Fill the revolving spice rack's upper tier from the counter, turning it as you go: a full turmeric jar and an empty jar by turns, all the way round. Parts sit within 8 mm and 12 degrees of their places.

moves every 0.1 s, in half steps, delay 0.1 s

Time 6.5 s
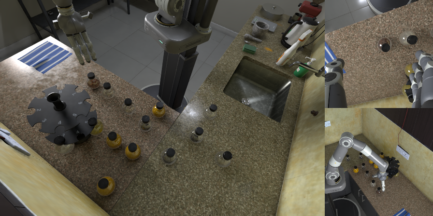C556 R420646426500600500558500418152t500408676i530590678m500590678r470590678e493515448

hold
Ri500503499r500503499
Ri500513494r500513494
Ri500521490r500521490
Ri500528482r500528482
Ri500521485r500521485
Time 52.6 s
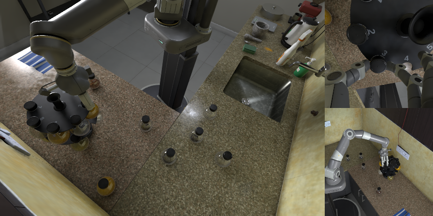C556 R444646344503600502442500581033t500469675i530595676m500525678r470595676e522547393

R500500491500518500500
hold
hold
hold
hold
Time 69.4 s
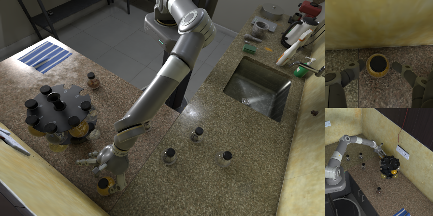C556 R466685278463583457424500565055t500459676i530622659m500537678r470625657e543583379

Rt500512500m500488500
Rt500511500m500495500
Rt500505500m500495500
Rt500501500m500496499
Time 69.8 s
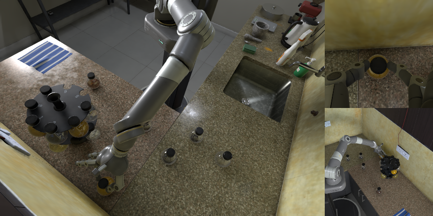C556 R466686278463583457424500565037t500469676i530622659m500529678r470625657e543583379

R498496501t500505498i500499500m500486496r500497503
R499478503t500511496i500496503m500479493r500493506
R501456506t500514495i500493506m500478492r500493506e515474509
R509432525500496500500t500515495i500494505m500478492r500492506
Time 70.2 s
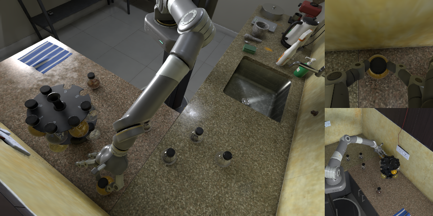C556 R466681279463582457424500565034t500469676i530615665m500526678r470620661e544580380

R518418545500490500500i500495504r500492506
R524414564500488500500i500495503r500492506
R525416576502488499500r500492505
R527416580502486499500i500498501r500492505
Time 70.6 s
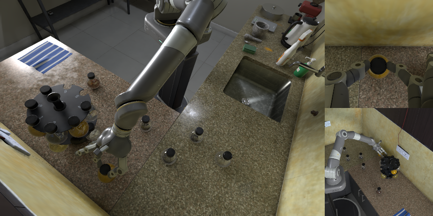C556 R470663292467582454419500558033t500469675i530609670m500526678r470611668e546555390

R525416581502486499500i500495503r500492505
R521416585502486499500i500493504r500492505
R517416587502486499500
R510422592502486499500
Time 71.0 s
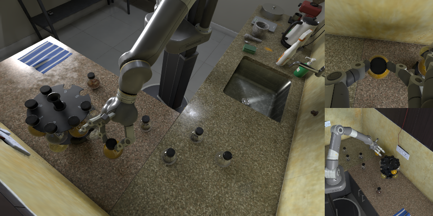C556 R476644310472582450413500549033t500469675i530603673m500526678r470601674e543530410

R503432599502484499500i500496502
R493450606502482499500
R484468612502480499500
R476488609502480499500i500497501
